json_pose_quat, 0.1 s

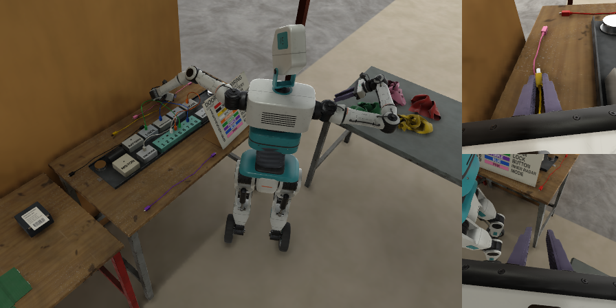R 362 -344 223, 14 75 -65, 98 -18 0, 31. L 450 684 17, 79 -18 -59, -22 -97 -1, 14. Base. Camera -1443 92 1496, 69 7 -72, 14 -99 5
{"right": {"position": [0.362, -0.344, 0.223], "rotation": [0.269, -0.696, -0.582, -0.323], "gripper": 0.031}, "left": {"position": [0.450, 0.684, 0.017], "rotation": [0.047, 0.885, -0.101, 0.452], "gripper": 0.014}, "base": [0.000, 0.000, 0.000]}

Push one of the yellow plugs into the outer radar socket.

{"right": {"position": [0.363, -0.344, 0.223]}, "left": {"position": [0.451, 0.683, 0.041], "rotation": [0.028, 0.892, -0.077, 0.444], "gripper": 0.000}}
